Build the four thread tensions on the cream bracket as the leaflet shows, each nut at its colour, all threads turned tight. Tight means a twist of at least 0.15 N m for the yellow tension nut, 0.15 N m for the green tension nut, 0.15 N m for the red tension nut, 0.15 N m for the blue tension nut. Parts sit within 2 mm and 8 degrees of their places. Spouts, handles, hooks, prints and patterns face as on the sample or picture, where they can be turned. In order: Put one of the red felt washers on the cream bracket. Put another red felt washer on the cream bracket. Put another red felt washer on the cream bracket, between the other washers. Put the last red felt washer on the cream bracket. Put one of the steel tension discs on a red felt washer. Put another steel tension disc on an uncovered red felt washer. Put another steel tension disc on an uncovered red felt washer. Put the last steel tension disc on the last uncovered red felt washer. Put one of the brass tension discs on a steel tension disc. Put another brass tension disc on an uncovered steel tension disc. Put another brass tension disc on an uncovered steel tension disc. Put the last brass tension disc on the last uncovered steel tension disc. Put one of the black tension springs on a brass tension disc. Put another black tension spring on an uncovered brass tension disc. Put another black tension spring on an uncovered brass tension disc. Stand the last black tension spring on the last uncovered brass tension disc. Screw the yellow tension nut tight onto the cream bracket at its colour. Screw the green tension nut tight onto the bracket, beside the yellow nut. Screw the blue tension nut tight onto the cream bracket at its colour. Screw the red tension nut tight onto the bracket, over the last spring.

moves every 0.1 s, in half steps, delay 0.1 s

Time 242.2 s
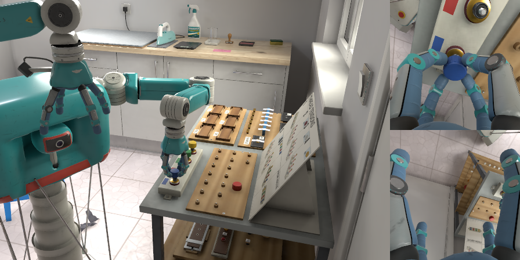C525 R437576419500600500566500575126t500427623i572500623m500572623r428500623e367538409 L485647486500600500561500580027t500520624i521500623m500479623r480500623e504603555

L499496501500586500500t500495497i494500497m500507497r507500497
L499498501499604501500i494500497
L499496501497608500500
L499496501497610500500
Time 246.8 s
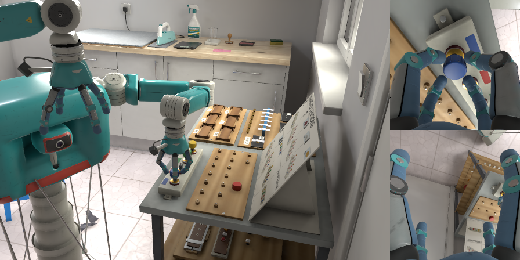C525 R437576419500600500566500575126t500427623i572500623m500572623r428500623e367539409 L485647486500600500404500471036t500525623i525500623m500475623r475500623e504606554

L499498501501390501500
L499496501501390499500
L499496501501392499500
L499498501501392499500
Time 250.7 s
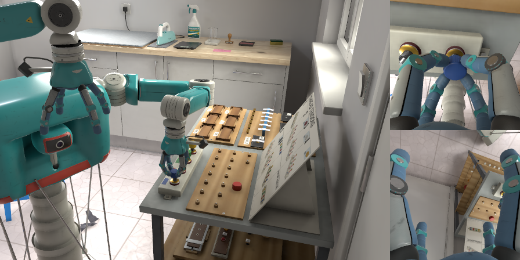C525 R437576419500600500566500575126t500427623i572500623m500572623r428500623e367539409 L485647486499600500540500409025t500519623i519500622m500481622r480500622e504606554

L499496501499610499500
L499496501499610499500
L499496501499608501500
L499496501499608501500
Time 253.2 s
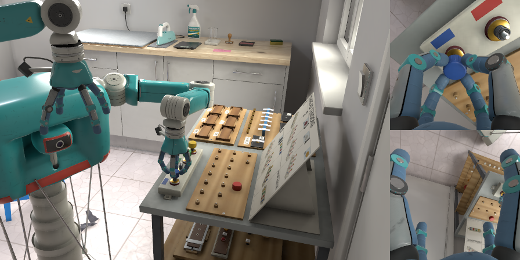C525 R437576419500600500566500575126t500427623i572500623m500572623r428500623e367539409 L485647486500600500497500600028t500520623i521500623m500479622r480500622e504607554

L499496501500400500500t500503500i503500500
L499498501501394501500t500503500m500498500
L499498501503394500500i502500500m500498500
L497498500501394499500r498500500
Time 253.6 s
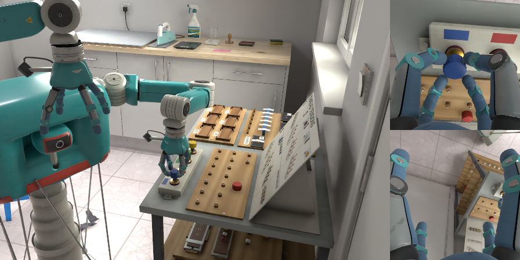C525 R437576419500600500566500575126t500427623i572500623m500572623r428500623e367539409 L485647486500600500428499569034t500524623i524500623m500477622r477500622e504607554

L497498500501394499500t500501500i501500500
L499498501500394500500m500499501r499500501
L500496500500396500500
L499496501501396499500
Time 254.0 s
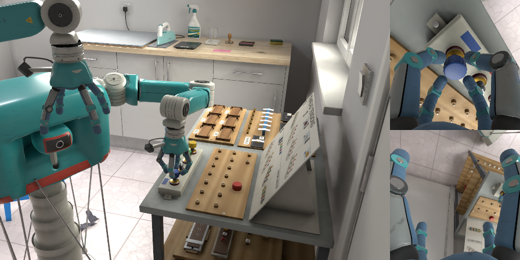C525 R437576419500600500566500575126t500427623i572500623m500572623r428500623e367539409 L485647486500600500400500497036t500525623i524500623m500475623r475500623e504606554

L499498501503394500500
L499498501500394500500
L499498501500394500500
L499498501501394499500
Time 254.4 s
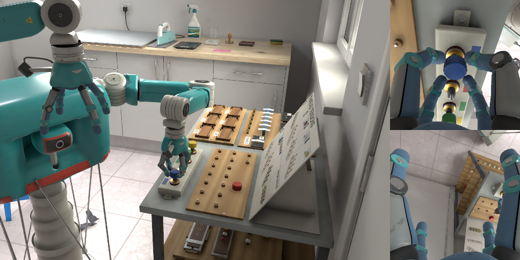C525 R437576419500600500566500575126t500427623i572500623m500572623r428500623e367539409 L485647486500600500432500426036t500525623i524500623m500475623r475500623e504606554

L499498501501394499500e500492500
L499496499501396499500
L499496501500396500500
L499498501500394500500
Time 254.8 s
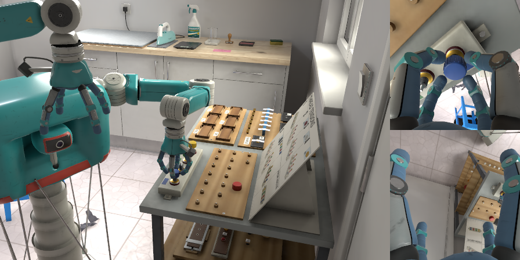C525 R437576419500600500566500575126t500427623i572500623m500572623r428500623e367539409 L485647486500600500505500400036t500525623i524500623m500475623r475500623e504605554

L499498501503394500500
L499498501503394500500
L499498501501394499500
L499498501501394499500
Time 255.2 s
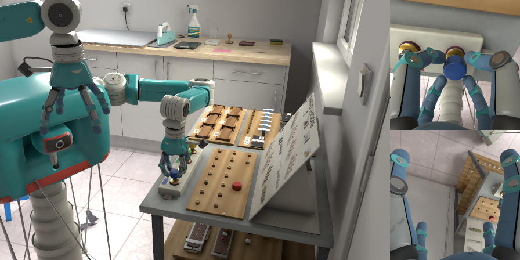C525 R437576419500600500566500575126t500427623i572500623m500572623r428500623e367539409 L485647486500600500575500434036t500525623i524500623m500475623r475500623e504605554

L500496500500394500500
L500496500500396500500
L499498501501396499500
L497498500503394500500
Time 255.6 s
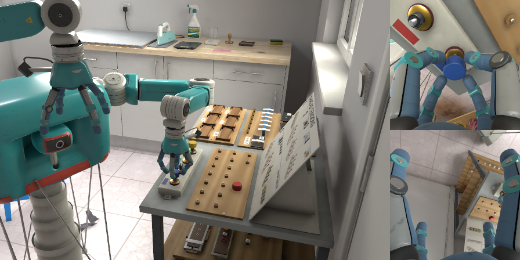C525 R437576419500600500566500575126t500427623i572500623m500572623r428500623e367539409 L485647486500600500600500507036t500525623i524500623m500475623r475500623e504605555

L497498500501394501500
L499498501500402500500
L499498501501438499500
hold
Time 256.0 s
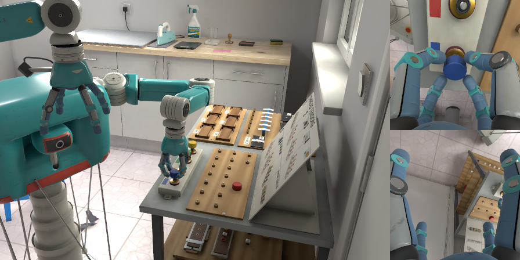C525 R437576419500600500566500575126t500427623i572500623m500572623r428500623e367539409 L485647486500600500575500567036t500525623i524500623m500475623r475500623e504604554

hold
hold
L499496501t500497501i497500501m500505500r505500500
Lt500490501i490500501r506500500
Lt500490500i493500500m500506500
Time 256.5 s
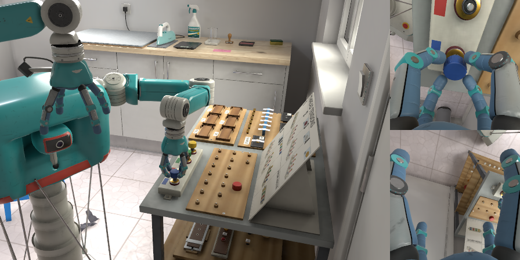C525 R437576419500600500566500575126t500427623i572500623m500572623r428500623e367539409 L485647486500600500574500567031t500522624i522500624m500478623r478500624e504604554

L499498501500506500500t500494500i494500500m500506500r506500500
L499498501499542501500t500500499i498500499m500506500r501500500
L499498501499582501500t500492497i490500496m500508497r508500497
L499498501497600500500t500488494i484500492m500513493r514500493
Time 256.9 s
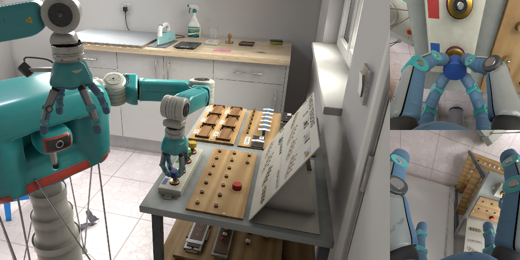C525 R437576419500600500566500575126t500427623i572500623m500572623r428500623e367539409 L485647486499600500591500541025t500519624i519500624m500480624r480500624e504605555

L500498500497602500500t500487494i483500492m500514492r515500492e500496503
L497498500499604499500
L497496500499604499500
L499496501499604501500
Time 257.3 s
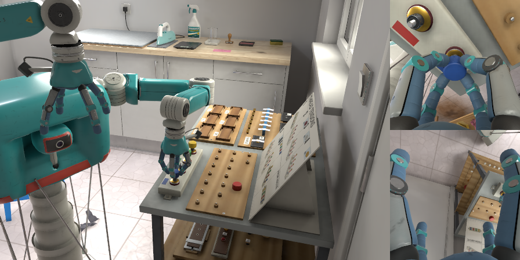C525 R437576419500600500566500575126t500427623i572500623m500572623r428500623e367539409 L485647486500600500594500466023t500518624i518500624m500481623r481500623e504604554

L499496501499602501500t500487494i482500491m500516492r516500492
L499496501497602500500t500488495i484500493m500514494r514500494
L499496501497604500500
L499496501500604500500m500514493r514500493
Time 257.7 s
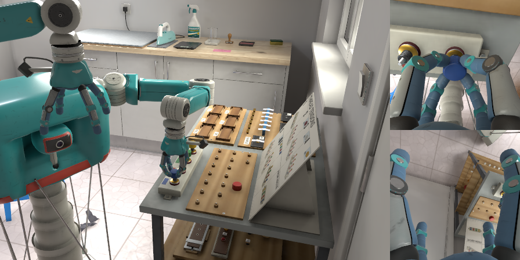C525 R437576419500600500566500575126t500427623i572500623m500572623r428500623e367539409 L485647486500600500543500410024t500518624i518500624m500481623r481500623e504605555

L499496501500604500500
L499496501497604500500
L499496501497604500500
L499496501500602500500
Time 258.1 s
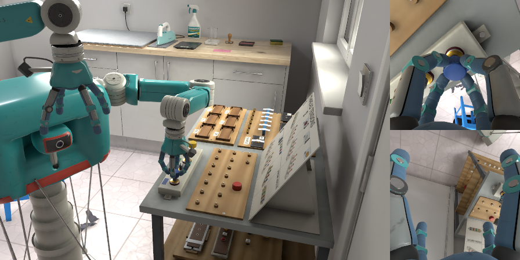C525 R437576419500600500566500575126t500427623i572500623m500572623r428500623e367539409 L485647486500600500467500406023t500518624i518500624m500481623r481500623e504606554

L499496501500602500500t500487494i484501492m500515493r516501492
L499496501499604501500t500488494i485501493m500514494r515501493
L499496501499604501500i485501493r515501493
L499496501499604501500t500487494i484501492m500515493r516501493
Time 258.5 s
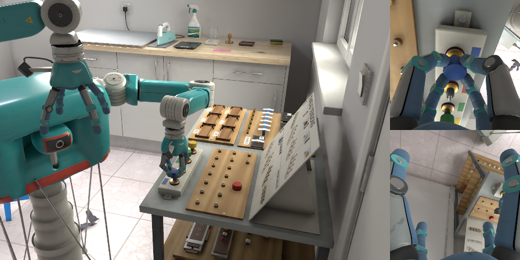C525 R437576419500600500566500575126t500427623i572500623m500572623r428500623e367539409 L485647486500600500410500456023t500518624i518500624m500481623r481500623e504607554

L500496503497604500500t500488494i485501493m500514493r515501493
L500496503497602500500i485501493r515501493e500494506
L499496501500602500500t500487494i484501492m500515493r515501492
L500496500500604500500t500486493i482501491m500516492r517501491
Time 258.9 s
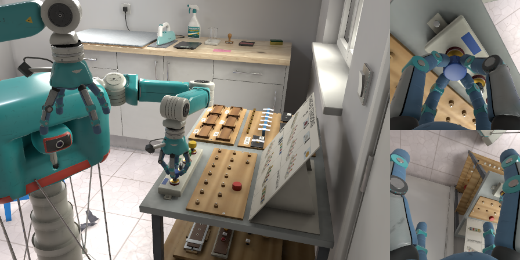C525 R437576419500600500566500575126t500427623i572500623m500572623r428500623e367539409 L485647486500600500405500531023t500518624i518500624m500481623r481500623e504606554

L500496500497604500500t500485492i480501489m500518490r519501490
L500496500497604500500t500484492i479501489m500519490r520501490
L500496500499598499500i479501489r520501490
L500494500500562500500i479501489r520501489
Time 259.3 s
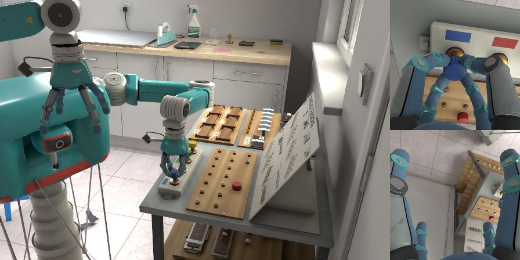C525 R437576419500600500566500575126t500427623i572500623m500572623r428500623e367539409 L485647486500600500452500588023t500518624i518500624m500481623r481500623e504607554

Li479501489r520501490
Li479501489r520501490
L500496500499502499500i479501489r520501490
Li479501489r520501490
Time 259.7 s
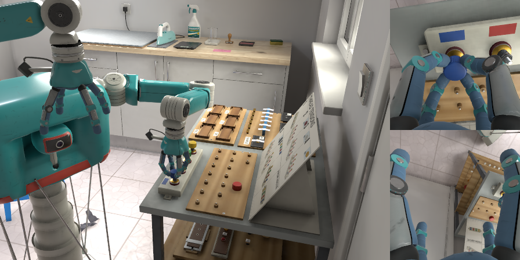C525 R437576419500600500566500575126t500427623i572500623m500572623r428500623e367539409 L485647486500600500461500592023t500518624i518500624m500481623r482500623e504607554

Lt500488494i484501492m500514493r515501492
Lt500496498i494500498m500505498r505500498
Lt500501500i501500500m500499500r499500500
Lt500502500i502500500m500498500r498500500
L500494500500494500500t500503500i503500500m500497500r497500500
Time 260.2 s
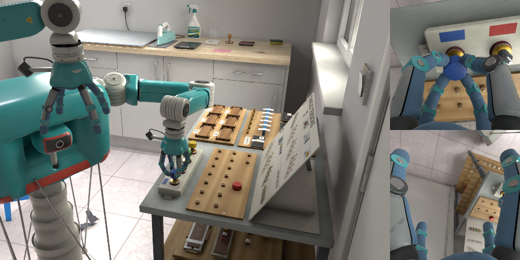C525 R437576419500600500566500575126t500427623i572500623m500572623r428500623e367539409 L485647486500600500461500592026t500520624i520500624m500480623r480500623e504607554

L501484501500456500500t500503500i504500500m500496500r496500500
L504474501501418499500t500507499i507500499m500494500r494500500
L526474502503400500500t500505499
L548480500501396501500i504500499
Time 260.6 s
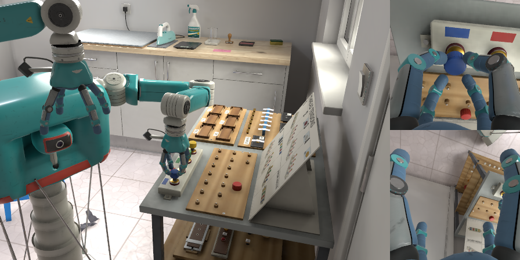C525 R437576419500600500566500575126t500427623i572500623m500572623r428500623e367539409 L486644486500600500427500568036t500525624i524500624m500476623r476500623e504604554

L564492501500394500500
L571500502501394499500
L574504502501396499500
L575504501501396499500
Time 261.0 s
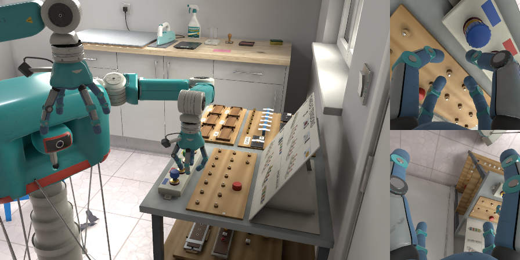C525 R437576419500600500566500575126t500427623i572500623m500572623r428500623e367539409 L501643486499600500400499495040t500527623i527500623m500474623r473500623e504603557

L575504501501394499500
L572502501501396499500
L574502502501396499500
L574504502501396499500
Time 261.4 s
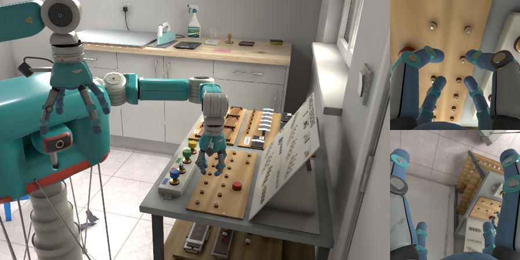C525 R437576419500600500566500575126t500427623i572500623m500572623r428500623e367539409 L517644486499600500433500425040t500527623i527500623m500473623r473500623e504604555

L572506501501396499500
L565508500501396499500
L545520501500396497500
L526530502500394497500
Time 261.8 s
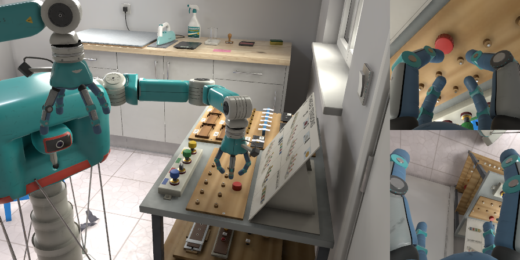C525 R437576419500600500566500575126t500427623i572500623m500572623r428500623e367539409 L532646486499600501507501400040t500527623i527500623m500473623r473500623e504605551

L510528501501394499500
L503518500500402500500
L499508501500440500500
hold
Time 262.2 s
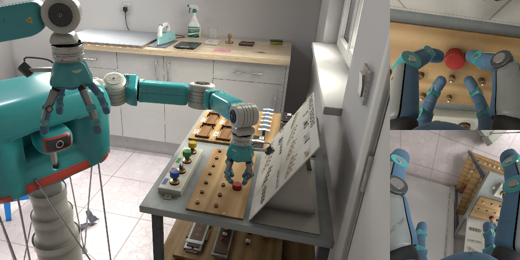C525 R437576419500600500566500575126t500427623i572500623m500572623r428500623e367539409 L535652486500600500572500430040t500527623i527500623m500473623r473500623e504607551

L497496500500498500500
hold
L499498501
L499506501
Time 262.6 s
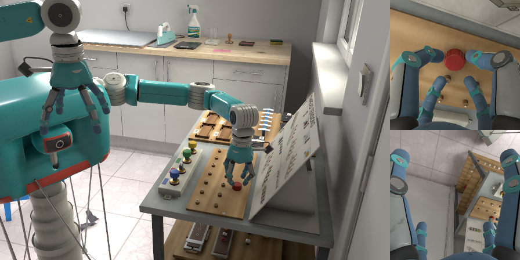C525 R437576419500600500566500575126t500427623i572500623m500572623r428500623e367539409 L535652486499600500574500433040t500527623i527500623m500473623r473500623e504607551

L499516501
L497520500
L497518500
hold
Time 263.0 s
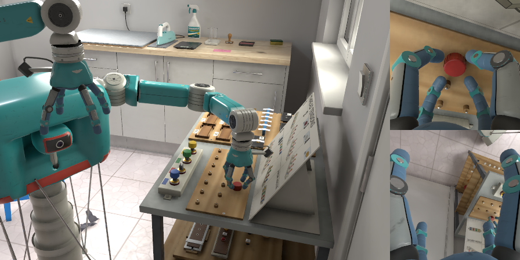C525 R437576419500600500566500575126t500427623i572500623m500572623r428500623e367539409 L535657486499600500574500433040t500527623i527500623m500473623r473500623e504609551

L499500501
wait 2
Lt500495500i492500500m500504500r505500500
Li490500500
Lt500495500i495500500m500504500r505500500
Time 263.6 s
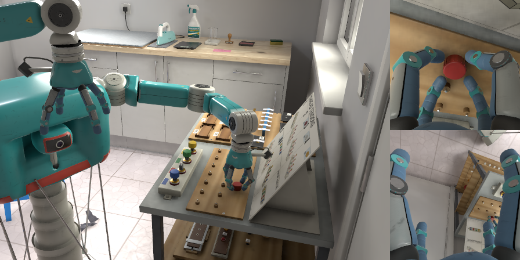C525 R437576419500600500566500575126t500427623i572500623m500572623r428500623e367539409 L535657486499600500574500433034t500524623i523500623m500476623r476500623e504610551

Lt500495500i495500500m500505500r506500500
Lt500495500r505500500
L499496501m500505500
L499486501t500498499i496500498m500503499r504500498
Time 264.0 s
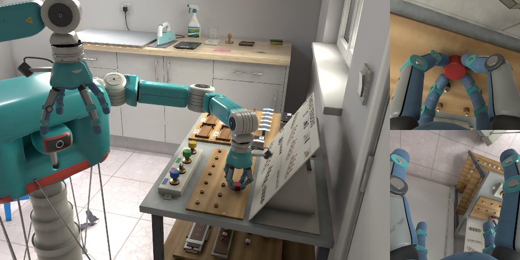C525 R437576419500600500566500575126t500427623i572500623m500572623r428500623e367539409 L535657486499600500574500433026t500519624i520500624m500479623r480500624e504609551

L500474500500498500500t500495497i491500495m500508496r510500495
L500460500500486500500t500494497i489500495m500509496r511500495
L497450503500474500500t500494497i490500496m500508496
L486430506501470499500i491500496
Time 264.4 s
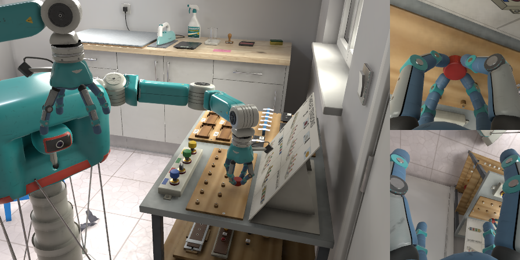C525 R437576419500600500566500575126t500427623i572500623m500572623r428500623e367539409 L535650486499600500580500440025t500519623i518500623m500481622r481500623e504606551

L468420511501470499500
L442436520500468500500
L419462529500468500500e496472555
L408482536501468501500e493468558
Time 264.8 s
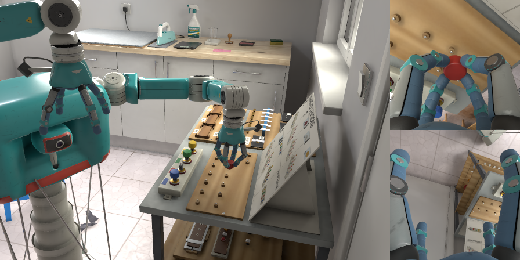C525 R437576419500600500567500575126t500427623i572500623m500572623r428500623e367539409 L523637490500600500592500461024t500519623i518500623m500481622r481500623e504600558

L404492537501468501500
L403498536500470503500
L404500537500470503500
L414496533500468500500
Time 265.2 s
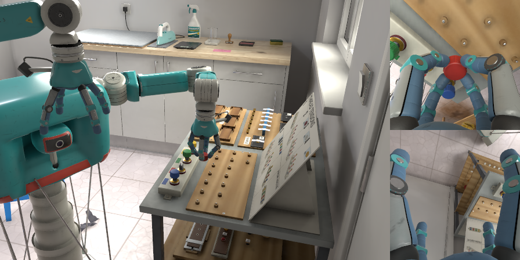C525 R437576419500600500566500575126t500427623i572500623m500572623r428500623e367538409 L502637498500600500599500483024t500519623i518500623m500481622r481500623e502596569

L423496528500468500500
L443498521501468501500
L464498513501470501500
L483496506501482501500
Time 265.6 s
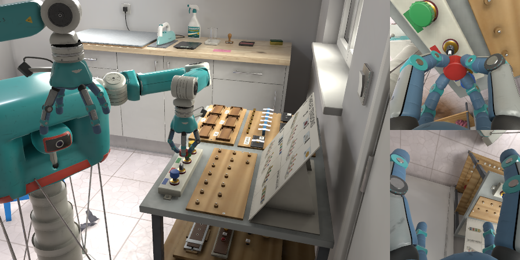C525 R437576419500600500566500575126t500427623i572500623m500572623r428500623e367538409 L490637502500600500600500507024t500519623i518500623m500481622r481500623e501594573

L494496503
hold
hold
L499516501
L499532501
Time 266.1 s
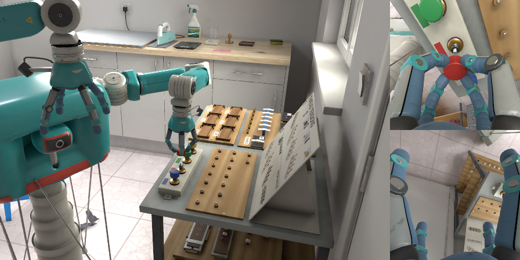C525 R437576419500600500566500575126t500427623i572500623m500572623r428500623e367538409 L489637503500600501600500509024t500519623i518500623m500481622r481500623e501595573

L499532501
L499524501
L499516501499498499500
L499512501
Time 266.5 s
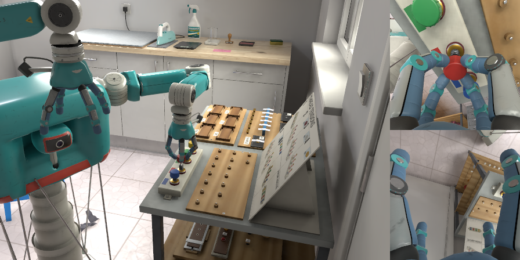C525 R437576419500600500566500575126t500427623i572500623m500572623r428500623e367538409 L489644503500600501600500509024t500519623i518500623m500481622r481500623e501597574

L499508501
L499506501
hold
hold
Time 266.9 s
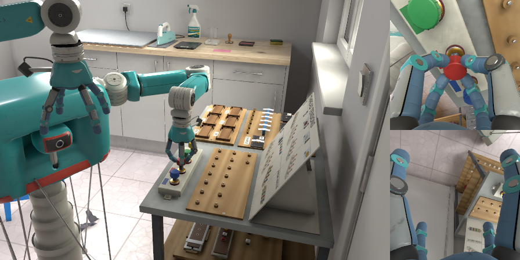C525 R437576419500600500566500575126t500427623i572500623m500572623r428500623e367538409 L489646503500600500600500510024t500519623i518500623m500481622r481500623e501598574

hold
L497498500499546501500
L497498500499590501500
L499498501499604501500
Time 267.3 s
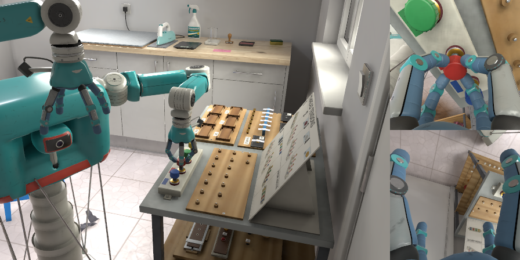C525 R437576419500600500566500575126t500427623i572500623m500572623r428500623e367538409 L489646503500600500599500487024t500519623i519500623m500481622r481500623e501599574

L499498501499606499500e500502500
L497498500499606499500
L497498500499606501500
L499498501499606501500
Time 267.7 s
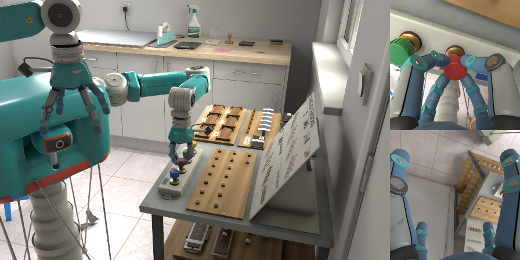C525 R437576419500600500566500575126t500427623i572500623m500572623r428500623e367539409 L489646503500600500560500420024t500519623i519500623m500481622r481500623e501600574

L499496501497606500500
L499496501499608499500e500498500
L499498501499608499500i491501497m500507498r509501496
L499498501499606501500i491501497r509501496
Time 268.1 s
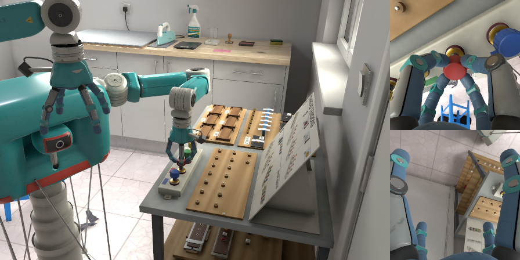C525 R437576419500600500566500575126t500427623i572500623m500572623r428500623e367538409 L489646503500600500484500401024t500519623i519500623m500481622r481500623e501600574

L499496501499606501500i491501496r509501495
L499498501499606499500i491501496m501507497r509501496
L499498501499606499500i491501496m501507497r509501496
L499496501499606501500i491501496m501507497r509501496
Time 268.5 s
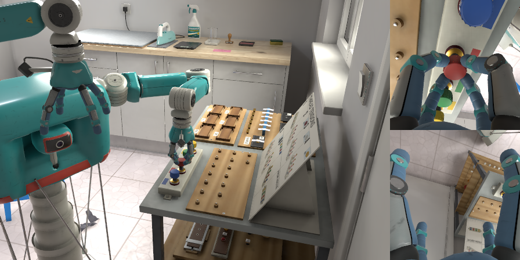C525 R437576419500600500566500575126t500427623i572500623m500572623r428500623e367538409 L489646503500600500418500443024t500519623i518500623m500481623r481500623e501601573

L499496501499606501500i491501496m501507497r509501496
L499498501497606500500i491501496m501507497r509501496e499496501
L499496501497606500500i491502496m501507497r509502496
L499496501500606500500i491502496m501507497r509502496
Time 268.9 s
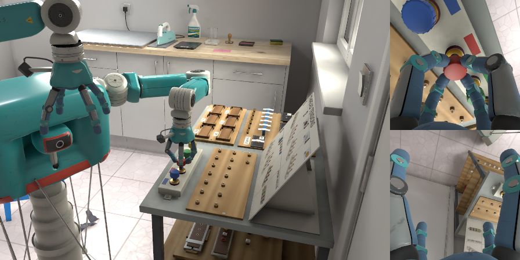C525 R437576419500600500566500575126t500427623i572500623m500572623r428500623e367538409 L489646503500600500402500518024t500519623i518500623m500481622r481500623e501601574

L499498501500608500500i491502496m501507497r509502496
L499496501497608500500i491502496m501507497r509502496
L499496501497606500500i491502496m501507497r509502496
L500496500500606500500i491502496m501507497r509502496
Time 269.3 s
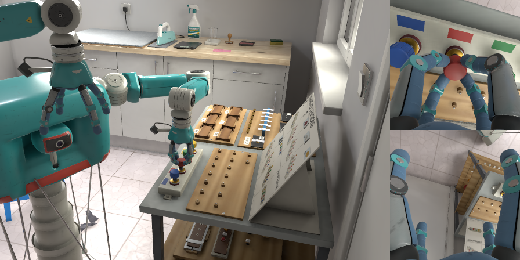C525 R437576419500600500566500575126t500427623i572500623m500572623r428500623e367538408 L489646503500600500445500584024t500519623i519500623m500481622r481500623e501603574

L500496500500598500500i491502496m501507497r509502496
L500496500499562501500i491502496m501507497r509502496
Li490502496m501507497r509502496
L500496500499504499500i490502496m501507497r509502496
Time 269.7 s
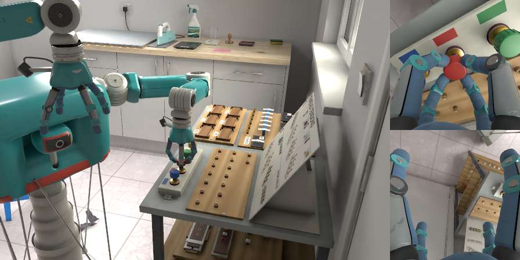C525 R437576419500600500566500575126t500427623i572500623m500572623r428500623e367538409 L489646503499600500499500600024t500519623i519500623m500481622r481500622e501604573

Li490502496m501507497r509502497
Li490502496m501506497r508502497
Lt500495498i492501497m501505498r506501498
Lt500498499i497500499m500502499r502500499
L500496500500492500500t500501500i501500500m500499500r499500500
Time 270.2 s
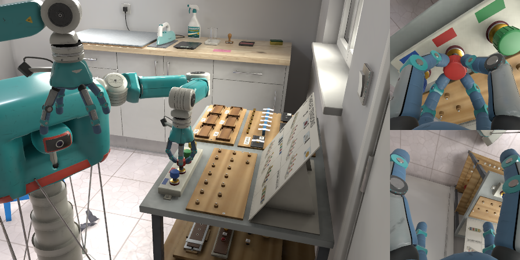C525 R437576419500600500566500575126t500427623i572500623m500572623r428500623e367538409 L489646503500600500500500600025t500519623i519500623m500481622r481500623e501604573

L499496501500454500500t500502500i502500500m500498500r498500500
L499498501503414500500t500503500i503500500m500497500r497500500
L499498501503396500500t500503500i503500500m500497500r497500500
L497498500500392500500e499488499
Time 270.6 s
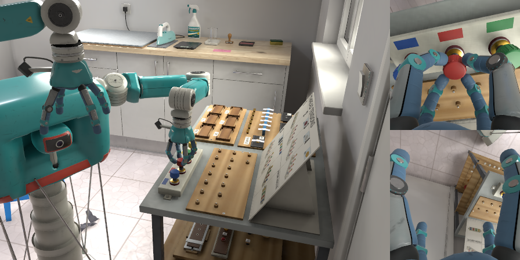C525 R437576419500600500566500575126t500427623i572500623m500572623r428500623e367538409 L489646503500600500449500586031t500522623i522500623m500478622r478500623e501603573

L497498500500392500500t500502500i503500500r498500500
L499496501503392500500m500499500r498500500
L499498501503390500500t500501500m500499501
L499498501501390499500t500501500
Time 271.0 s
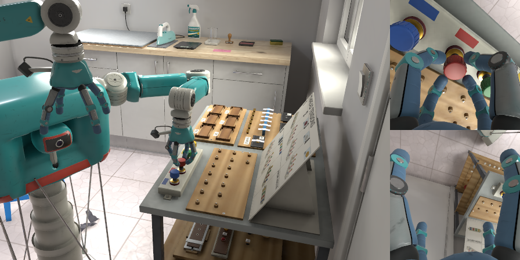C525 R437576419500600500566500575126t500427623i572500623m500572623r428500623e367538408 L489646503500600501402500521034t500524623i525500623m500476623r476500623e501602573

L499498501500392500500m500499500
L499496501500392500500m500499500
L499498501503390500500
L500498500503390500500
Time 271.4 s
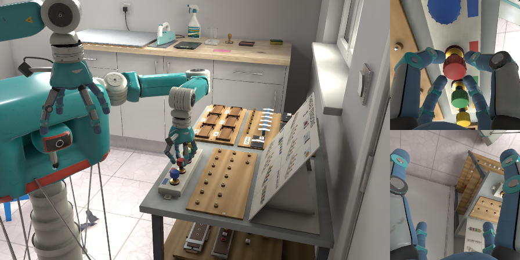C525 R437576419500600500566500575126t500427623i572500623m500572623r428500623e367538408 L489646503500600500418500443036t500525623i525500623m500475623r475500623e501601573

L500496500501392499500
L499496501501392499500
L499498501501392499500e500492506
L499498501500390500500
